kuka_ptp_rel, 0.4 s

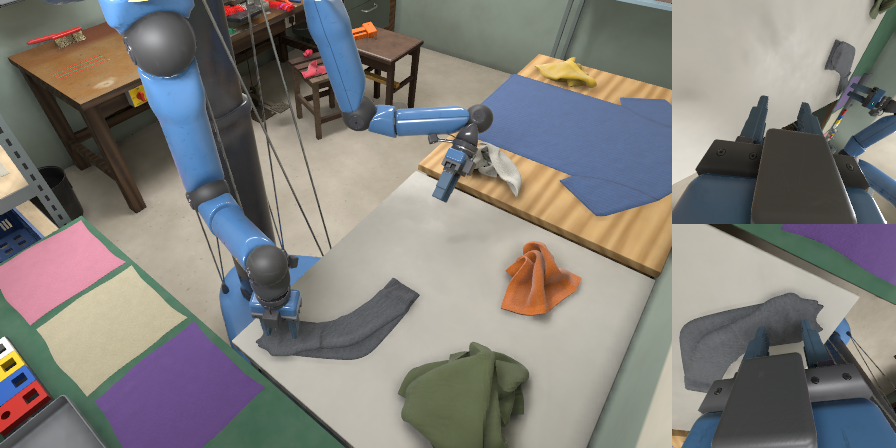R joints 19 -9 116 0 -107 42, 362 -311 203, 0 0 -100, -87 -50 0, 48. L joints 26 9 90 44 -115 -13, 450 239 236, 0 -71 -71, 0 -71 71, 44. Torso joints 720. Base. Camera 780 -615 1047, -44 53 -72, 79 61 -3

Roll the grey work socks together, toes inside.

R: PTP_REL {A1 -1.20, A2 -1.00, A3 -0.08, A4 0.03, A5 1.06, A6 1.22}
R: GRIP(79.7)
L: PTP_REL {A1 -0.03, A2 -0.05, A3 0.10, A4 0.00, A5 0.00, A6 0.05}
